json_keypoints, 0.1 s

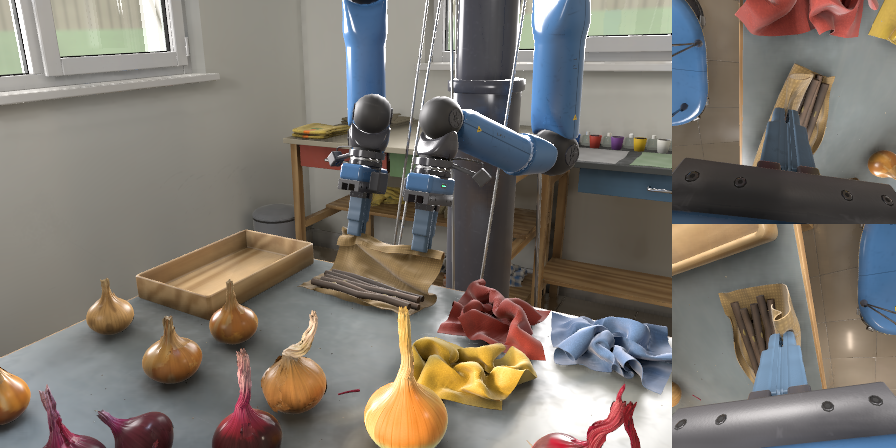R 386 -36 89, 28 0 -96, -96 1 -28, 2. L 400 115 91, 28 0 -96, 96 0 28, 2. Base. Camera 1262 589 452, -75 -58 -31, -60 80 -3
{"right": {"points": [352.1, -36.4, 204.1, 396.6, -36.1, 92.1, 375.3, -36.0, 85.9]}, "left": {"points": [366.6, 115.2, 205.7, 410.9, 114.9, 93.7, 389.6, 114.9, 87.4]}, "base": [0.0, 0.0, 0.000]}

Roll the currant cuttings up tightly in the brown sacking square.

{"right": {"points": [331.1, -37.0, 191.5, 376.9, -36.7, 80.0, 354.9, -36.5, 73.4]}, "left": {"points": [344.6, 115.5, 193.2, 390.4, 115.3, 81.6, 367.9, 115.3, 74.9]}}
